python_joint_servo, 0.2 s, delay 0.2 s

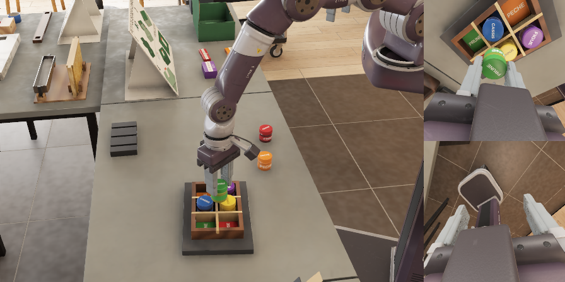R joints 36 3 33 128 -1 16 -13, 252 -327 1082, -1 0 -100, -38 -92 0, 94. L joints 39 58 20 72 0 30 -65, 420 480 934, 0 0 -100, -43 -90 0, 40. Torso joints 867. Base. Camera 143 1344 1707, 26 -77 -58, -95 -31 -1
right.servo_j([0.627, 0.050, 0.581, 2.234, -0.011, 0.279, -0.224])
right.gripper.move(0.094)
left.servo_j([0.681, 1.005, 0.351, 1.262, -0.002, 0.525, -1.129])
left.gripper.move(0.040)
torso.move(0.867)
base.move(0.000, 0.000, 0.000)

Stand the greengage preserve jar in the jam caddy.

right.servo_j([0.628, 0.050, 0.582, 2.235, -0.013, 0.279, -0.223])
left.servo_j([0.720, 1.201, 0.248, 1.031, -0.007, 0.651, -1.163])
left.gripper.move(0.030)
